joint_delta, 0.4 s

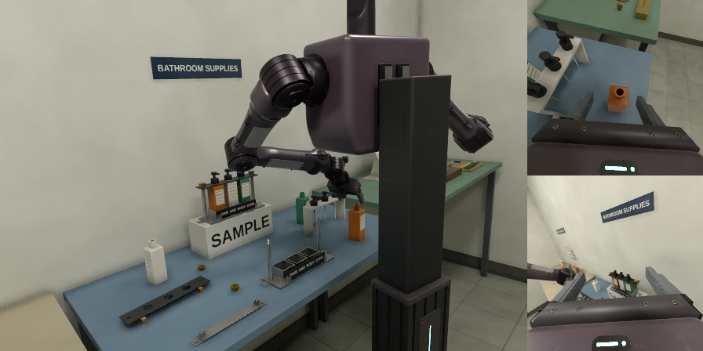R joints -23 43 56 137 -60 33 -103, 396 -239 584, 56 83 -7, 82 -56 -12, 110. L joints 51 7 -100 92 -19 -38 -110, 338 -238 179, 27 -63 -73, -92 -38 0, 78. Torso joints 919. Base. Camera -617 687 589, 85 -48 -22, -50 -86 -7

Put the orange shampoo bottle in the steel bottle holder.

R501500499501501499501500 L499471497469498518491500 B500500500
